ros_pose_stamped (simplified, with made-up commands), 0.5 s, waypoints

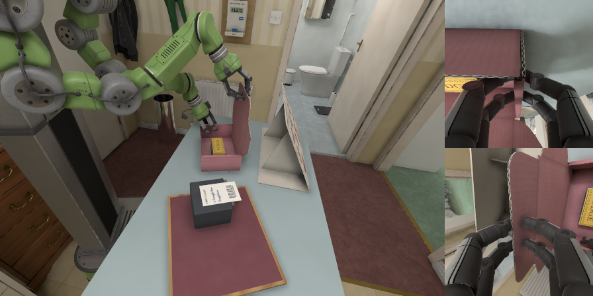R 596 -3 279, 61 -1 -79, -79 0 -61, 5, tips 18 -9 145, 18 12 146, -18 13 146, -18 -6 146. L 494 114 51, 50 0 -87, 1 100 0, 3, tips 19 9 144, 18 -10 144, -18 -10 144, -18 10 145. Base. Camera 428 -687 553, 12 79 -61, 99 -10 6
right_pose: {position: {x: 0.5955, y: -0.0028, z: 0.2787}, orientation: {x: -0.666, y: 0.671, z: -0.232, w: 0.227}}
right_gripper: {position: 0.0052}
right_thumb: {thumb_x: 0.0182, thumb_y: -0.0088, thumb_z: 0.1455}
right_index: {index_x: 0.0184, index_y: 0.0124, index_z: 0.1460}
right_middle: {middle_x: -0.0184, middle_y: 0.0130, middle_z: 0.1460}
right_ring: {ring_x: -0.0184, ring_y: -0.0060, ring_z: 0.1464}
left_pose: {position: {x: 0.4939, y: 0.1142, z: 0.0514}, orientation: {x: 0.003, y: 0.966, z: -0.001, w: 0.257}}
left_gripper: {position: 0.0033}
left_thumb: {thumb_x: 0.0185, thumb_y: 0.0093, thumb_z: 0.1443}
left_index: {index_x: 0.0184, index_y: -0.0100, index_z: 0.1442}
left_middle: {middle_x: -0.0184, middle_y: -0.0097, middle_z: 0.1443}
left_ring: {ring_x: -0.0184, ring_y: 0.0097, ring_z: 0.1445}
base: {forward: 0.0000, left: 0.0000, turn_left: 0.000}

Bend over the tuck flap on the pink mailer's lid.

right_pose: {position: {x: 0.5959, y: -0.0028, z: 0.2789}, orientation: {x: -0.666, y: 0.671, z: -0.232, w: 0.228}}
right_gripper: {position: 0.0000}
right_thumb: {thumb_x: 0.0182, thumb_y: 0.0110, thumb_z: 0.1340}
right_index: {index_x: 0.0184, index_y: -0.0206, index_z: 0.1263}
right_middle: {middle_x: -0.0184, middle_y: -0.0202, middle_z: 0.1263}
right_ring: {ring_x: -0.0184, ring_y: 0.0251, ring_z: 0.1244}
left_pose: {position: {x: 0.4934, y: 0.1143, z: 0.0518}, orientation: {x: 0.003, y: 0.966, z: -0.001, w: 0.257}}
left_gripper: {position: 0.0000}
left_thumb: {thumb_x: 0.0185, thumb_y: -0.0091, thumb_z: 0.1336}
left_index: {index_x: 0.0184, index_y: 0.0178, index_z: 0.1273}
left_middle: {middle_x: -0.0184, middle_y: 0.0188, middle_z: 0.1270}
left_ring: {ring_x: -0.0184, ring_y: -0.0196, ring_z: 0.1267}
base: {forward: 0.0001, left: 0.0005, turn_left: 0.000}
